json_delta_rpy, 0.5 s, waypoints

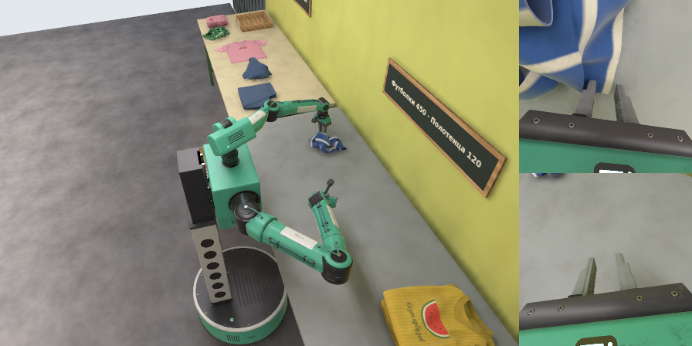R 493 -79 966, 49 58 -65, 77 -64 0, 29. L 726 616 826, 6 2 -100, -39 92 -1, 27. Base. Camera -40 -1236 2297, 13 73 -68, 97 -23 -6

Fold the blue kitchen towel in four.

{"right": {"position": {"x": -0.6, "y": -0.6, "z": -0.4}, "rotation": {"roll": -0.1, "pitch": 0.7, "yaw": -0.6}, "grip": 0.27}, "left": {"position": {"x": 6.1, "y": -13.7, "z": -3.6}, "rotation": {"roll": 0.1, "pitch": -0.1, "yaw": 0.0}}, "base": {"forward": 0.4, "left": -0.3, "turn_left": 0.0}}
